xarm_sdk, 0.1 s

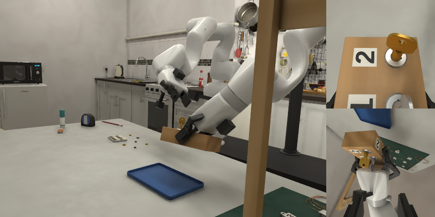R 500 -132 222, 36 83 -43, -90 18 -40, 42. L 604 19 129, 31 -60 -74, -95 -15 -28, 80. Camera 1143 513 325, -65 -74 -15, -75 66 3
right.set_servo_cartesian([500.0, -131.8, 222.1, -136.9, 54.0, -64.4])
right.set_gripper_position(402)
left.set_servo_cartesian([604.0, 18.5, 128.6, -158.9, -37.9, -94.5])
left.set_gripper_position(760)

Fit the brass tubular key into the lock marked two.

right.set_servo_cartesian([477.1, -181.2, 232.1, -137.4, 54.3, -64.3])
left.set_servo_cartesian([636.0, -9.6, 107.3, -170.2, -39.6, -88.9])
left.set_gripper_position(667)
